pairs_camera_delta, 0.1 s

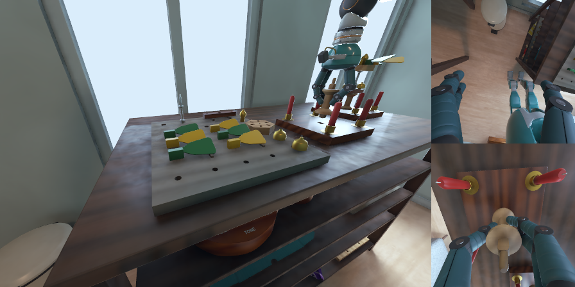R 358 -139 457, 0 91 42, -37 -38 84, 13, tips 0 -17 145, 12 13 146, -12 13 147. L -413 -149 12, 0 91 42, 82 -24 52, 126, tips 0 75 145, 12 -74 147, -12 -74 147. Base. Head -35 25. Camera 170, 0 -91 -42

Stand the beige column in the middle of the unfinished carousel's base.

R: position x=-1 y=+11 z=+5 rotation rx=+0.4 ry=+0.5 rz=+0.2 grip=-13 thumb thumb_x=+0 thumb_y=+9 thumb_z=-3 index index_x=+0 index_y=-8 index_z=-3 middle middle_x=+0 middle_y=-6 middle_z=-2 | L: position x=+0 y=+0 z=+0 | base forward=+0 left=+0 turn_left=+0.0 | head pan=+0.1 tilt=+0.0
